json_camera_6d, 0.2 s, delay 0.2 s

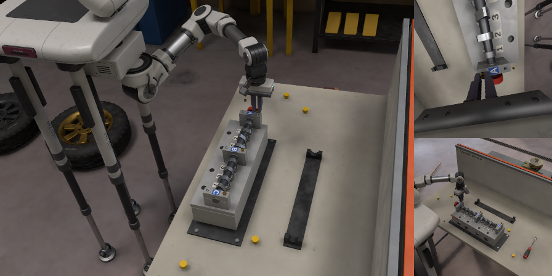R 179 -107 1520, 10 73 68, -94 -16 31, 9. Base. Camera 1997, -11 -73 -68
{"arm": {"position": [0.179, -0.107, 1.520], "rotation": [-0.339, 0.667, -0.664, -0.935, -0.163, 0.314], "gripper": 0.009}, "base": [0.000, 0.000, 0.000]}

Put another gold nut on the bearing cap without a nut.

{"arm": {"position": [0.181, -0.105, 1.523], "rotation": [-0.342, 0.667, -0.663, -0.934, -0.164, 0.317], "gripper": 0.000}, "base": [0.000, 0.000, 0.000]}
